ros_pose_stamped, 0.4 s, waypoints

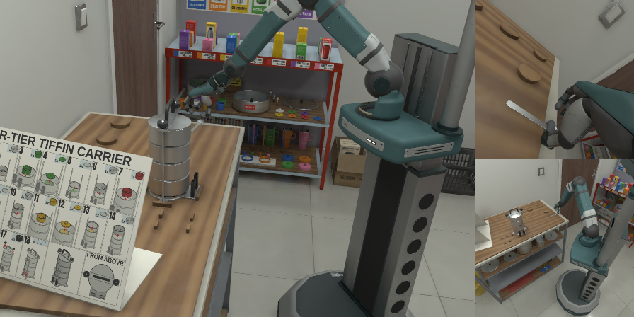R 503 -433 943, 5 -5 -100, 69 -72 7, 16, tips 17 25 107, 17 68 107, 6 43 74. Base. Camera 1083 1155 1620, -38 -81 -45, -91 40 6
pose: {position: {x: 0.5030, y: -0.4328, z: 0.9428}, orientation: {x: 0.927, y: 0.374, z: 0.015, w: 0.032}}
gripper: {position: 0.0157}
thumb: {thumb_x: 0.0170, thumb_y: 0.0250, thumb_z: 0.1067}
index: {index_x: 0.0173, index_y: 0.0680, index_z: 0.1073}
middle: {middle_x: 0.0063, middle_y: 0.0435, middle_z: 0.0738}
base: {forward: 0.0000, left: 0.0000, turn_left: 0.000}

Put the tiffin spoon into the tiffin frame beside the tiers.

pose: {position: {x: 0.5012, y: -0.4366, z: 0.9457}, orientation: {x: 0.928, y: 0.372, z: 0.015, w: 0.032}}
gripper: {position: 0.0153}
thumb: {thumb_x: 0.0169, thumb_y: 0.0252, thumb_z: 0.1067}
middle: {middle_x: 0.0063, middle_y: 0.0435, middle_z: 0.0739}
base: {forward: 0.0000, left: 0.0000, turn_left: 0.001}
